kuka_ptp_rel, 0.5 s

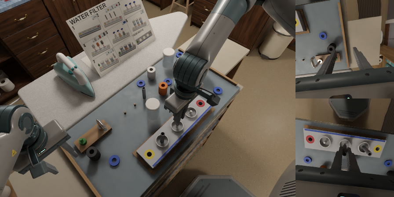R joints 106 16 -106 119 -82 73 -80, 461 -4 129, 0 0 -100, 1 100 0, 14. L joints 111 56 -111 100 -80 85 -138, 601 376 176, 0 0 -100, 0 100 0, 58. Torso joints 745. Base. Camera 303 285 738, 41 -37 -83, -70 -71 -3

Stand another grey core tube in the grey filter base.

R: PTP_REL {A1 -0.19, A2 0.10, A3 -0.15, A4 -0.04, A5 -0.24, A6 -0.07, A7 -0.10}
R: GRIP(9.5)
